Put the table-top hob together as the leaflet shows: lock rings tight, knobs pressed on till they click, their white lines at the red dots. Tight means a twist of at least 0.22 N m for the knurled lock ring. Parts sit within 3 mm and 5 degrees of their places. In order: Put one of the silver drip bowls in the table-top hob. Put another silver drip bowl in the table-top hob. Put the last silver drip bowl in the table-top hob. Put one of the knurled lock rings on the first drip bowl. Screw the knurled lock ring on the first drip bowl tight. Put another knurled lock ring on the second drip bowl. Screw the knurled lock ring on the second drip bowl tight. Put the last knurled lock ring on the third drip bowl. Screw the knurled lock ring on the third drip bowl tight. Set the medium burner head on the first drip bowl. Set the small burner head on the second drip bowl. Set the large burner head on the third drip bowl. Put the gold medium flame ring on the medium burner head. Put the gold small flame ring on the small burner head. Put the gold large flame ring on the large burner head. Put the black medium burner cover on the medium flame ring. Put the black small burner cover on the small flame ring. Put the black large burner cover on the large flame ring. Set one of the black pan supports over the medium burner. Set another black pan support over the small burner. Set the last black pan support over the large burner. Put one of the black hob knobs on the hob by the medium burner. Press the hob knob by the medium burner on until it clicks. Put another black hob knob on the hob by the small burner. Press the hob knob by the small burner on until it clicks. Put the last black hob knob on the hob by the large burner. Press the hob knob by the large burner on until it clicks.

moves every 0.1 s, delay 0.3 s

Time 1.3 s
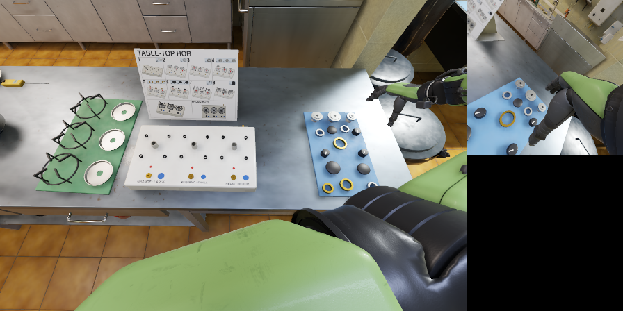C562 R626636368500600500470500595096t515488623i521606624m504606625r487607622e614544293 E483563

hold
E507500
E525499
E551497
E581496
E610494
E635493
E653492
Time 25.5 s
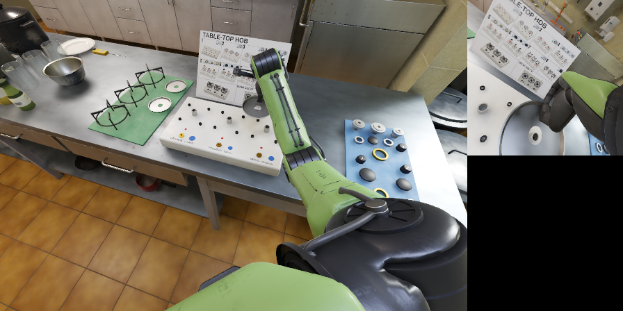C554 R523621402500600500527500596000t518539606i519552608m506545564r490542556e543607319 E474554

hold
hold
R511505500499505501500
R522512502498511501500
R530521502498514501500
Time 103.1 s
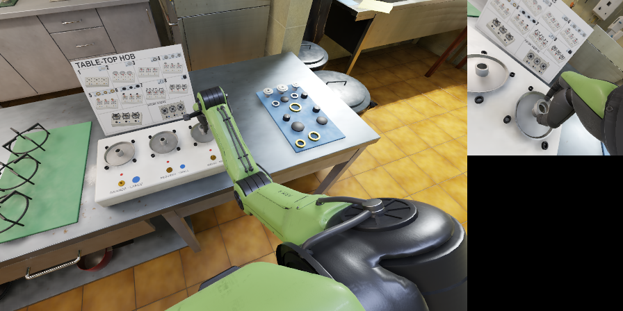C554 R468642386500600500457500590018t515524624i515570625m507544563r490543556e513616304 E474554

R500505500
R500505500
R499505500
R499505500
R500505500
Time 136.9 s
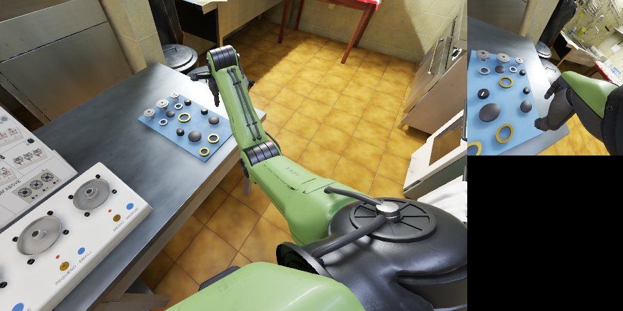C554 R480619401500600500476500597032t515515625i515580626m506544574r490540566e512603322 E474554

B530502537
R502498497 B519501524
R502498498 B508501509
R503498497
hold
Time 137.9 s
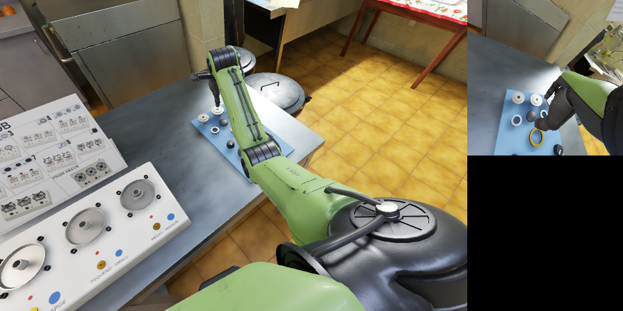C554 R481619402500600500476500597032t515515625i515580626m506544574r490540566e516603319 E474554

hold
hold
hold
R496511500500499500500t500498500 B500500500
R493524500500498500500
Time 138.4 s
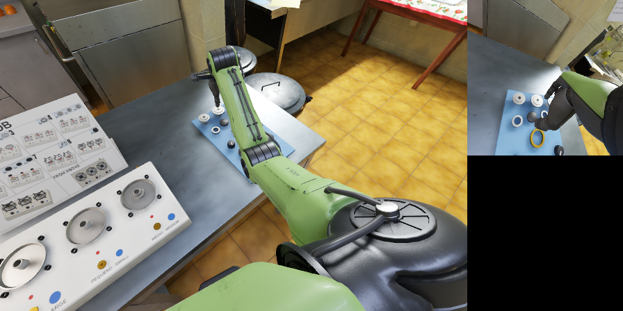C554 R481619402500600500476500597032t515515625i515580626m506544574r490540566e516603319 E474554

R492538500500497500500t500499500
R494546500500497500500
R496550500
R499550500500499500500
R500543499
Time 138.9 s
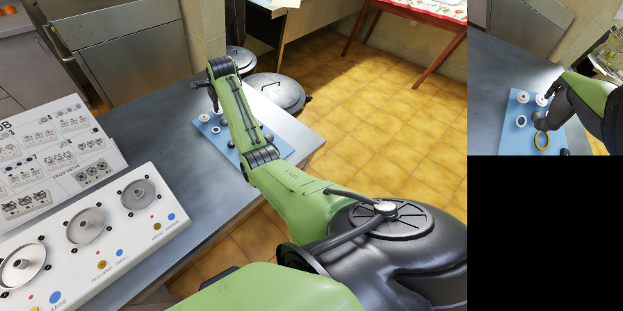C554 R478631402500600500473500596034t515513625i515580626m506544574r490540566e516607316 E474554

R500533499
R500518500
hold
hold
hold
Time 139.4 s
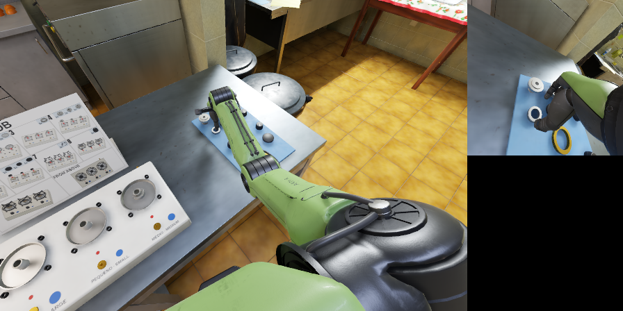C554 R477653402500600499471501596034t515513625i515580626m506544574r490540566e517610313 E474554

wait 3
R499500499
hold
R499499499500500500500
R499499500
hold
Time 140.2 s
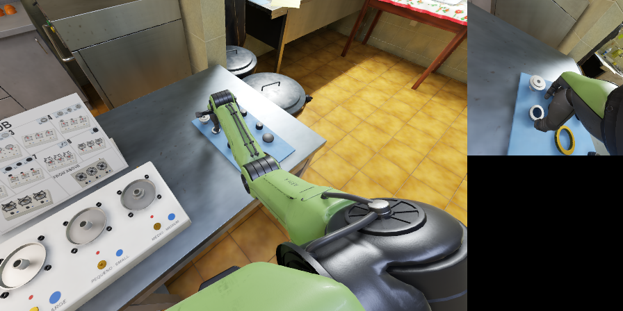C554 R477654401500600500471500596034t515513625i515580626m506544574r490540566e517611312 E474554

hold
R500508500
R501517501501499500500
R501520501
R500517500
R500510500
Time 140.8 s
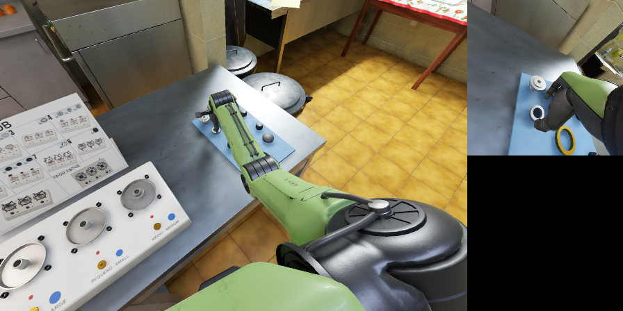C554 R477656402500600500471500596034t515513625i515580626m506544574r490540566e517611312 E474554

hold
Ri500501500
hold
hold
hold
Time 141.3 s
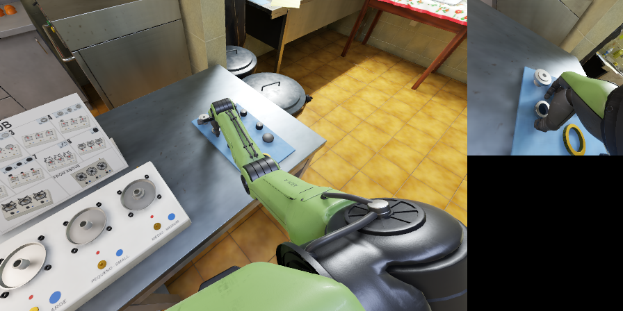C554 R477662402500600501470499595034t515513625i515580626m506544574r490540566e517611312 E474554

Rt500509500i500492500
Rt500512500i500488500
Rt500512500i500488500
Rt500510500i500494500
Rt500503499i500495499
Rt501512497i502485496m500500498r500500498
Rt502521493i503476492m500500497r500500497
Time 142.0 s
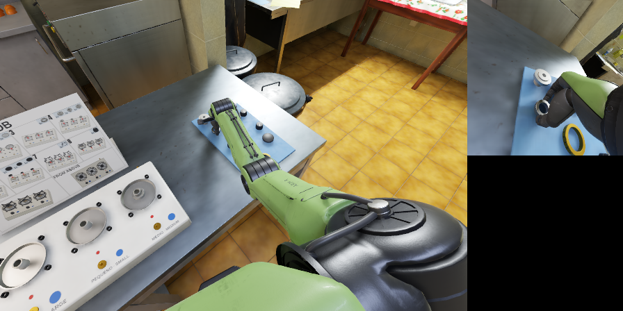C554 R477661402500600501470499596020t515523625i515571626m506544574r490540566e517611312 E474554

Rt502525492i503475491m500500497
R500494500t503527492i504475492m500500497r500500497
R500483500t502527492m500500497r500500497
R500469501500500500500m500500497
R500457500500501500500m500500497r500501497
R499449500
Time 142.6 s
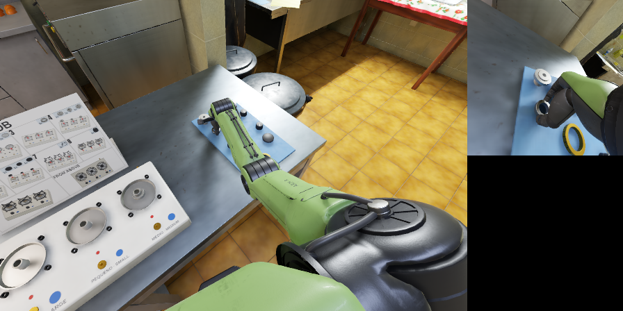C554 R478660402500600500470500596018t515523624i516568625m507544570r490540562e517611312 E474554

R499447500t505526492m500500497r500501497
R498447496
R496449489499499500500m500500497r500501498
R491458477499496500500
R485471464500492500500
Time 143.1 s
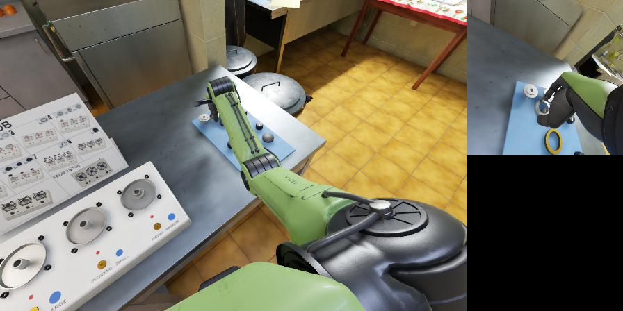C554 R477636402500600501471499596018t514523624i517569626m507544566r490541558e516607315 E474554

R483486457500490500500m500501499r500501499
R485495460499490499500
R488500471499492499500
R493502487499496500500
Rt505525492
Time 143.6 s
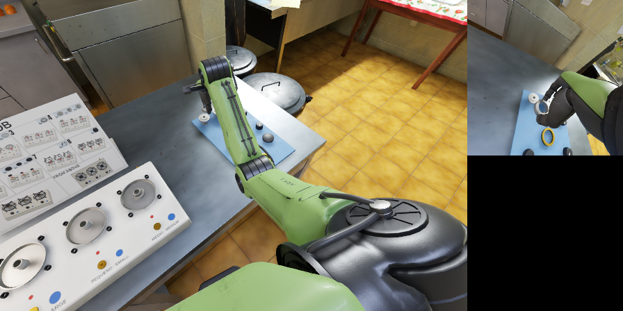C554 R472619386500600501461499592018t515523624i517569626m507544563r490543556e512612309 E474554

R499500500
hold
B499500503
B497500510
B495500522
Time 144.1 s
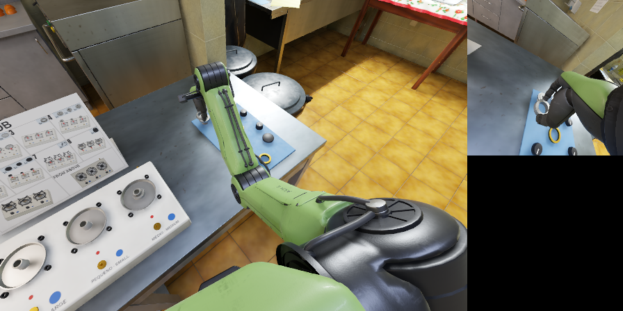C554 R470619380500600500456500590018t517524624i517569626m507545563r490543555e511613307 E474554

R499500499 B492500535
B488500546
R499500499 B486499556
B484499565
B482499571
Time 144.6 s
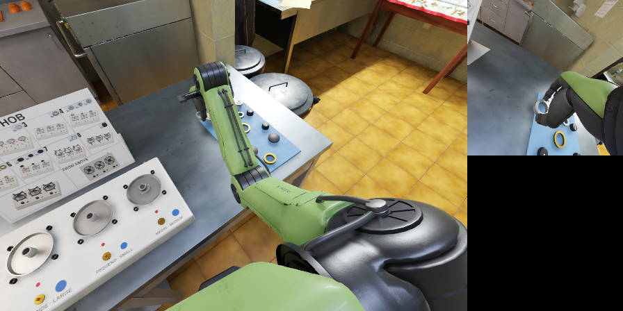C554 R470620380500600500456500590018t517524624i517569626m507545563r490543555e509613306 E474554

R499500500 B480499576
B480498580
B480498582
B480498580
B480498578
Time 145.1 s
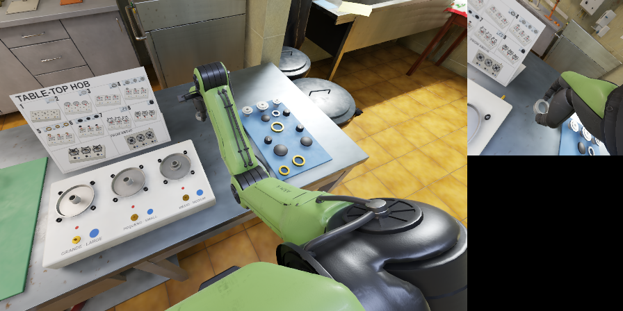C554 R469620380500600500456500590018t517524624i517569626m507545563r490543555e508613306 E474554

B481499574
B482499568
B484499561
R500500500 B487499552
B489499541
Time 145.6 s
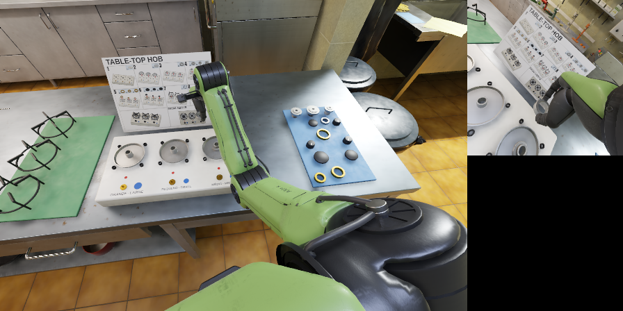C554 R469620380500600500456500590018t517524624i517569626m507545563r490543555e509613307 E474554

B492499530
R501500500 B495500518
R501500500
R501500501
hold
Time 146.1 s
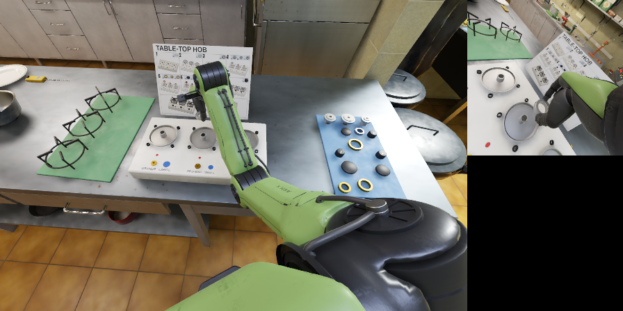C554 R470619380500600500456500590018t517524624i517569626m507545563r490543555e510613307 E474554

R500500500
hold
hold
hold
R500502500
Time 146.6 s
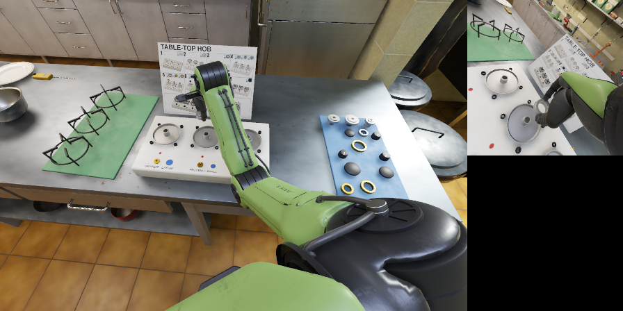C554 R470620380500600500456500590018t517524624i517569626m507545563r490543555e511613307 E474554

R500510500
R501521499
R501531499
R501537500500501500500
R501535500
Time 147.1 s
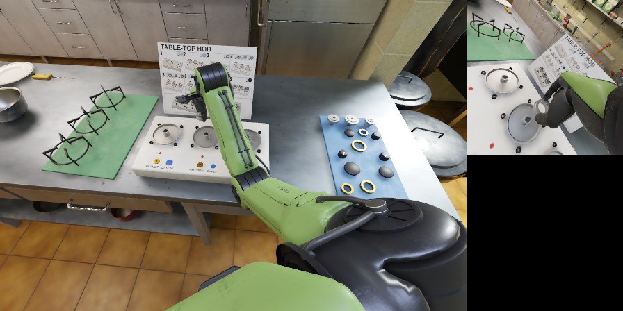C554 R470622380500600500456500590018t517524624i517569626m507545563r490543555e512615305 E474554

R501528500
R501516499
hold
hold
hold
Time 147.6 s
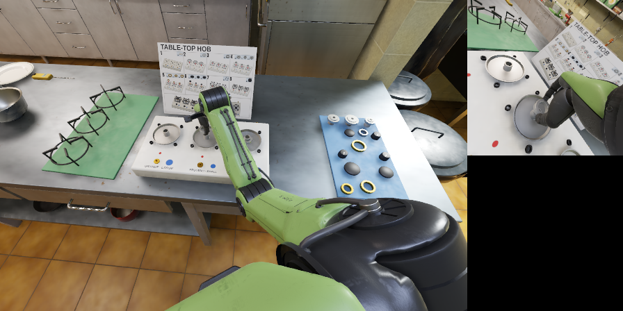C554 R470639380500600500457500590018t517524624i517569626m507545563r490543555e515619300 E474554

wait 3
R500501500
R500503501
R500505501t503525493i502474491
R500505501
R500505500
R500505500
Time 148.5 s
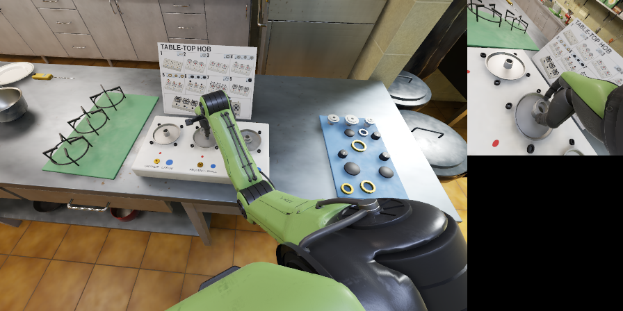C554 R471640380500600500457500590018t517524624i517569626m507545563r490543555e515620300 E474554

R500505500
R500506499
R500508500
R500509500
R500500501500500500500
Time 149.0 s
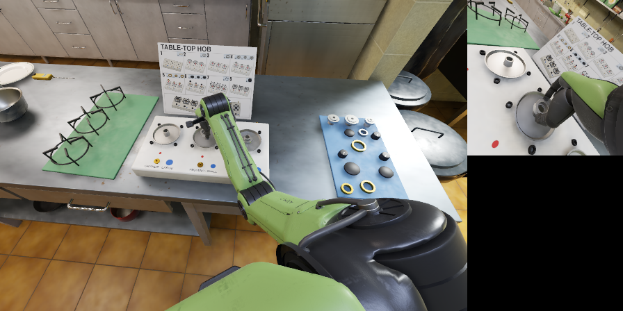C554 R470642381500600500457499590019t517523624i517569626m507545563r490543555e515620300 E474554

R500499500t501525493
hold
hold
hold
hold
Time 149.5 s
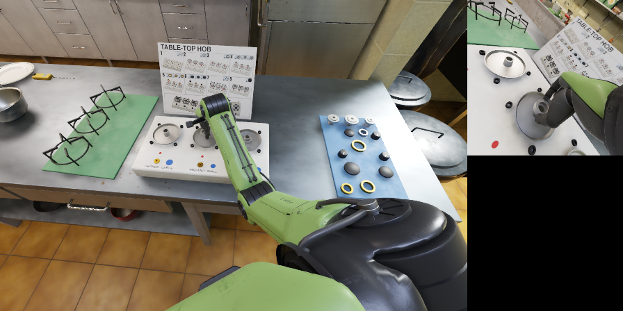C554 R471642381500600501457499590019t518523624i517569626m507545563r490543555e515620299 E474554

R500497500499500500500
R500493500
hold
R500497500
hold
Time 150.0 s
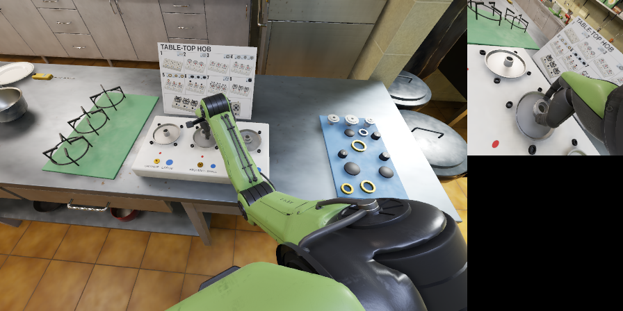C554 R471642380500600500457500590019t517523624i517569626m507545563r490543555e515620300 E474554

hold
R500498500
R500497499
hold
hold
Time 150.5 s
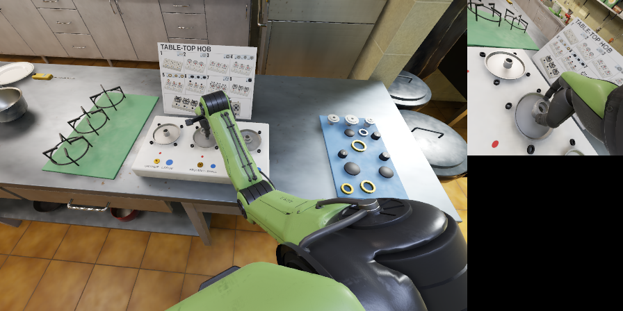C554 R471640380500600500457500590019t517523624i517569626m507545563r490543555e515620300 E474554

R500500500
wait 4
R500501500
R500503500
R501505500
R501506500
R500506500
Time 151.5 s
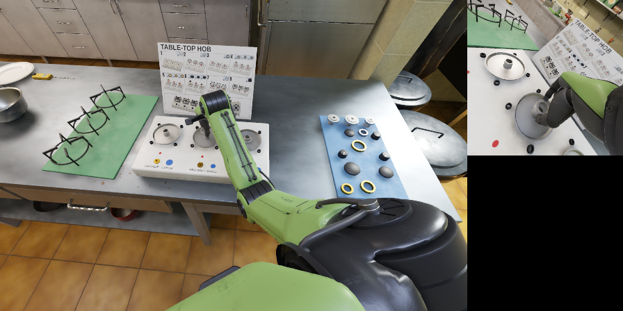C554 R471640380500600500457500590019t517523624i517569626m507545563r490543555e515620300 E474554

R500505500
R500505500
R500506499
R500506499
R500506500
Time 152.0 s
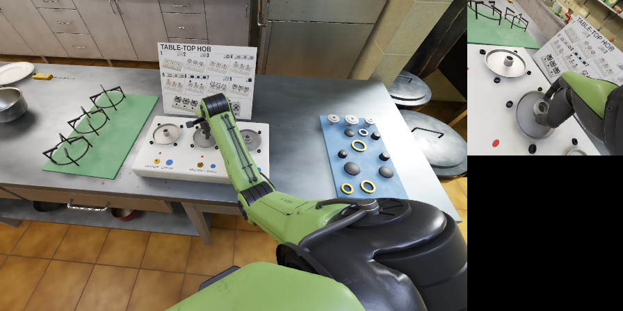C554 R471643380500600500457500590019t517523624i517569626m507545563r490543555e515620299 E474554

R500506500
R500506500500499499500
R500504500
R500502500500500500500
R500501499
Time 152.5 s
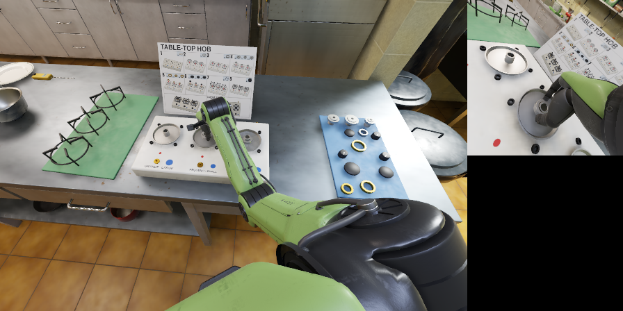C554 R471646380500600500457500590019t517523624i517569626m507545563r490543555e516621298 E474554

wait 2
R499501500t501513497i500487496
Rt500501500i500499500
R499501500t500499500i500502500
Rt500498500i501503500
Rt501497500i501503500
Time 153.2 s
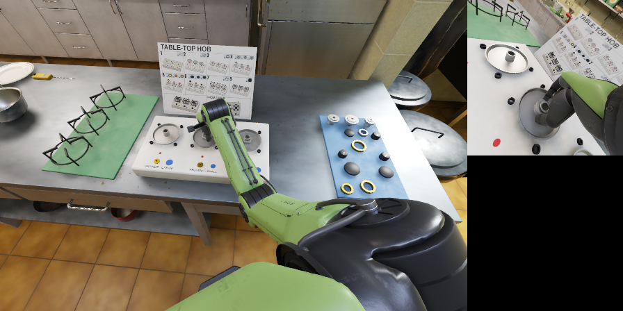C554 R471647381500600500456500590020t516522625i516569625m507545563r490543555e516621298 E474554

Rt500492500i500508500m500499503r500499503
Rt500490499i499510500m500499507r500498506
R496498496497498498500t499493500m500498507r500497507
R489496486491494496500i499504500m500500506r500498506
R489495483490494495500i499502500m500500505r500500504
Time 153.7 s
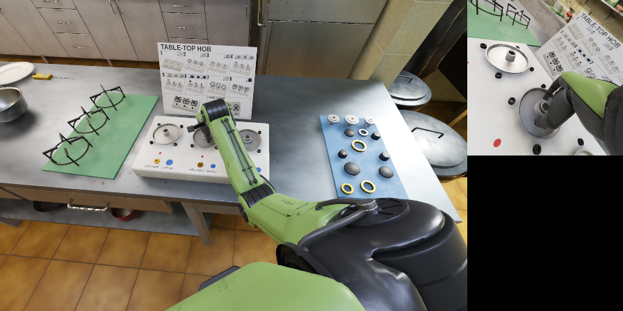C554 R471647380500600500456500590032t516514625i517578625m507544566r490542558e516621298 E474554

R501496489494499497500r500500503
R515499495498505499500
R525500497500509500500
R530501494500509500500
R530501487499508499500i498488501m500500501
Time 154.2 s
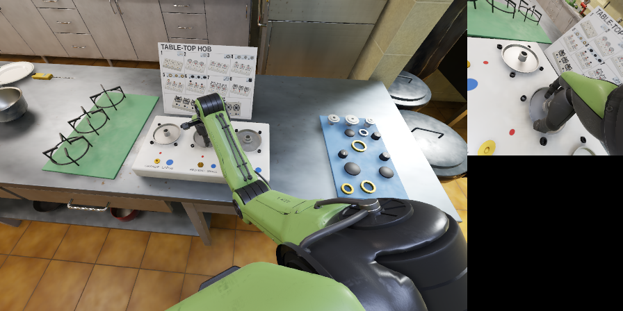C554 R471645375506599489454512588039t515511625i516586625m507543573r490540565e514620299 E474554

R519501479499503499500i499481501
R497500472499494500500i502480501
R477499480500488500500i502490500
R465501502500487500500i501501500
R471502520i500505500
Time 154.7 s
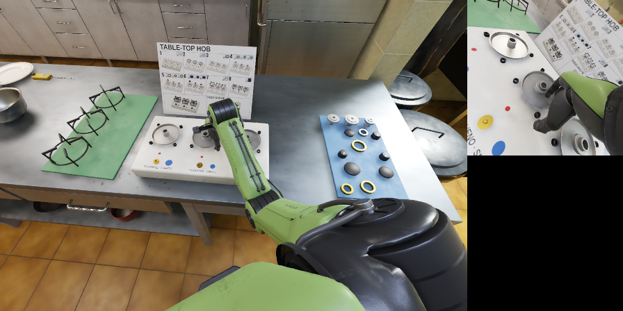C554 R478645367505599489460512591036t515511625i515579625m507543574r490540566e519625293 E474554

R490500525499501500500
R510499519500507500500
R523499508501510500500i500502500
R530500498501511500500i498499500
R532501488500509500500i498490501
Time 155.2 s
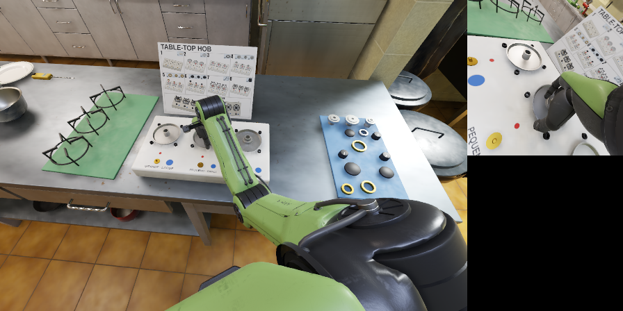C554 R470646373506599488453513587038t515511625i517584625m507543574r490540566e513620298 E474554

R523501479499504499500i498481502
R500500471499494499500i500478502
R477499479500488500500i501484500
R464500501500487500500i500499500
R470501519i501505500
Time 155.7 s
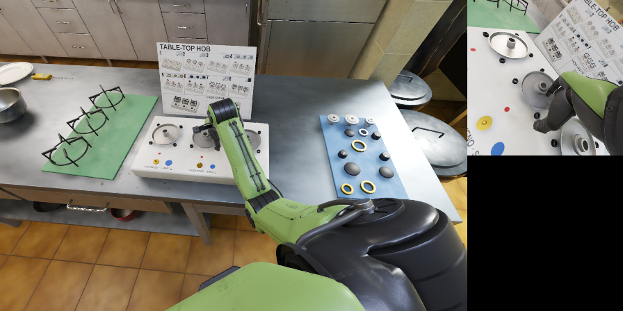C554 R478646367505599489460513591037t515511625i515581626m507543574r490540566e518625293 E474554

R491501525499501500500i500507500
R511500519500507500500
R523499507501510500500
R530499497501511500500
R532500488500509500500i498489500
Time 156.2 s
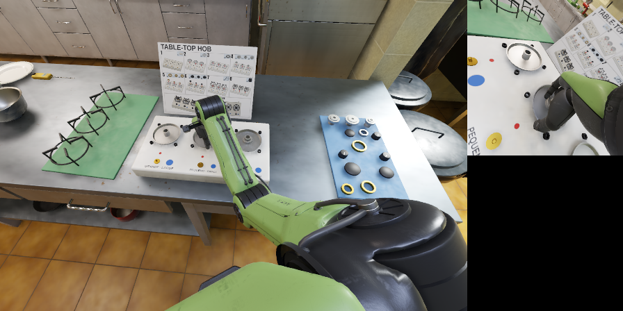C554 R470646373506599488453513587038t515511625i517585626m507543574r490540566e513620298 E474554

R522501480500504499500i498481501
R499500471499494500500i501478501
R477499478500488500500i502486500
R465500501500487500500i501500500
R471501520i501505501
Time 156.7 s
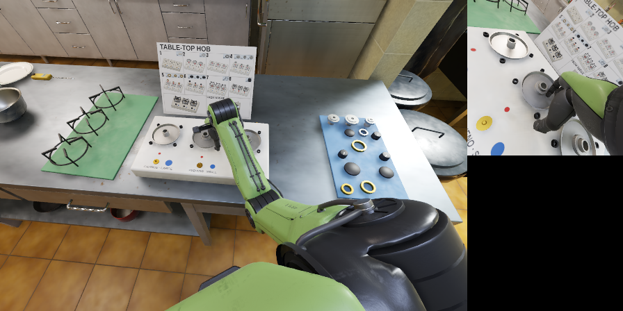C554 R478646368505599489460512591036t515511625i514580625m507543574r490540566e518625293 E474554

R491501526499501500500i500506501
R511500519500507500500i500503500
R523499507501510500500
R530499497500511500500
R532500488500509500500i498490500
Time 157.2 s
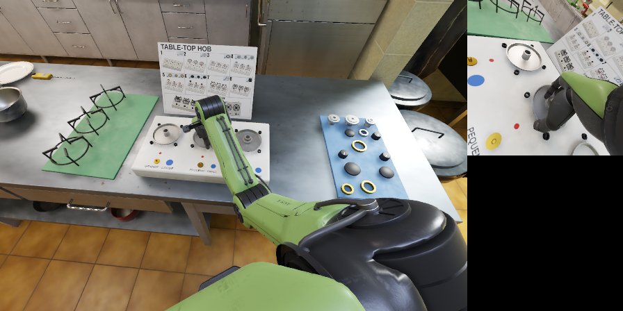C554 R470646373506599489453513587038t515511625i517584626m507543574r490540566e513620298 E474554

R523500480500504500500i498481501
R500500471499494500500i500478501
R477499478500488500500i501485500
R464501501500487500500i500499500
R471502520i501505501
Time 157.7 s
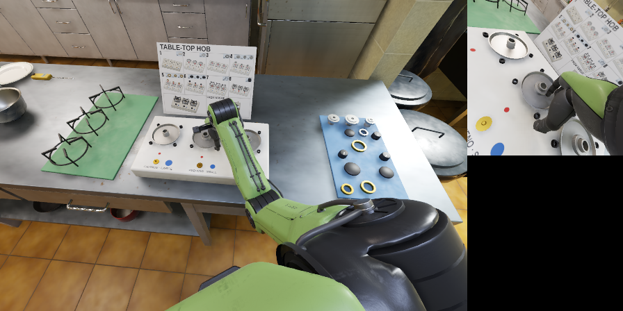C554 R478645368505599489460512591037t515511625i515581625m507543574r490540566e518625293 E474554

R491501526499501500500
R511499519500507500500i500503500
R523498508501510500500
R529499501501511500500
R528500500500510500500
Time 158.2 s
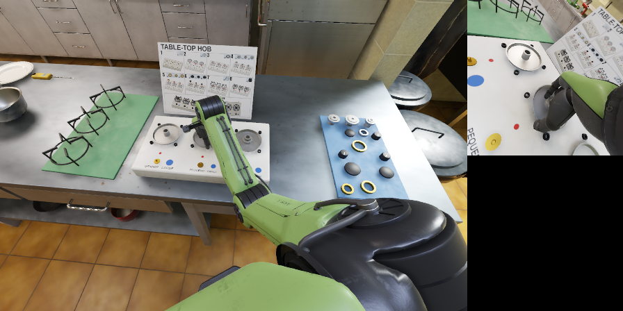C554 R470646374506599489453513587038t515511625i517584626m507543574r490540566e513620298 E474554

R519500504499507500500i498484501
R501500512500502500500i500486500
R485501517503497501500i500496500
R476505511508493503500i501502500
R480505504510492504500
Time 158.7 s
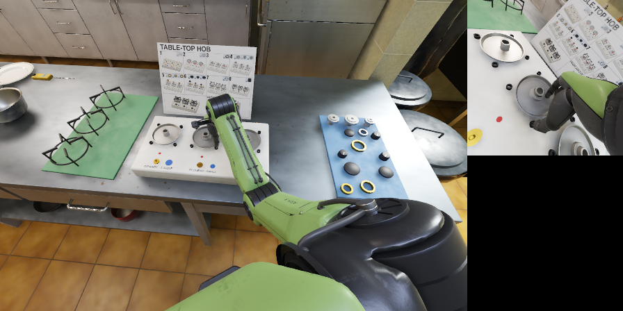C554 R478645378504599489465512593036t515511625i514580625m507543574r490540566e517620301 E474554

R491502499
R498499499503499501500i500502500
Ri500501500
R499501500500500500500
hold
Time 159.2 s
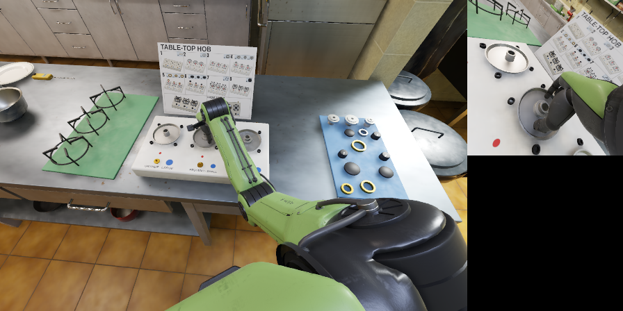C554 R470647381501600499456501590037t515511625i515582625m507543574r490540566e515621299 E474554

hold
hold
R492497490494496497500
R487495481489492495500
R495495485492496496500
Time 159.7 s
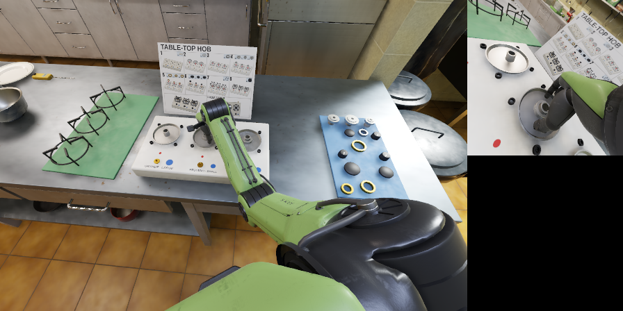C554 R470647381501600499456501590037t515511625i515583625m507543574r490540566e515621299 E474554

R510499493497503498500
R522500497499508500500
R527500498500510500500
R528501500499509499500i498492500
R523501501499508499500i498484501
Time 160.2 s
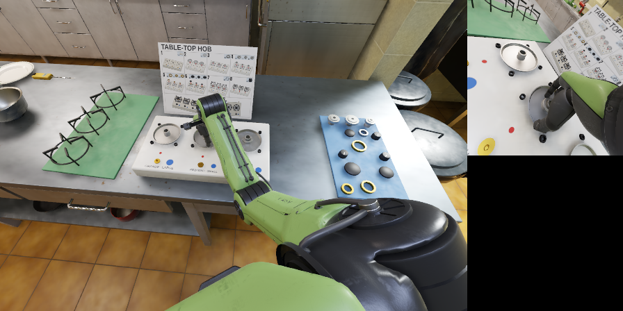C554 R472645375505599489456512589041t515511625i517590625m507543574r490540566e515620299 E474554

R506500508i500484501
R490500517501499500500i500493500
R478503516506494502500i500501500
R476505507511492504500i500504500
R485504500509494504500
